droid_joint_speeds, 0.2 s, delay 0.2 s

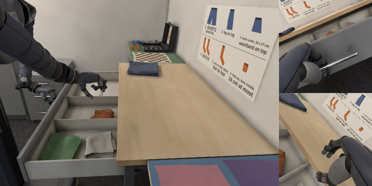R joints 105 49 -145 131 163 44 -65, 465 -128 255, 32 20 -93, 79 49 37, 44, tips 15 17 124, 24 76 126, 6 76 125, -10 40 66, -21 39 60. L joints -34 48 -59 109 81 52 -43, 169 140 43, 42 -35 -84, -89 2 -45, 0, tips 15 -45 122, 18 -54 125, 4 -48 123, -13 -47 122, -28 -52 109. Torso joints 761. Base. Camera 562 -877 624, 11 89 -45, 99 -10 4

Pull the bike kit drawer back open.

[0.00, 0.01, 0.00, 0.00, -0.01, -0.01, 0.00, 0.55, 0.000, 0.000, 0.000, 0.000, 0.000, 0.000, 0.000, 0.000, 0.000, 0.000, 0.000, 0.000, 0.000, 0.000, 0.000, -0.01, 0.00, 0.00, 0.02, 0.00, 0.00, -0.02, 1.00, 0.000, 0.000, 0.000, 0.000, 0.000, 0.000, 0.000, 0.000, 0.000, 0.000, 0.000, 0.000, -0.007, 0.000, 0.001, 0.000, 0.000, 0.000, 0.00]
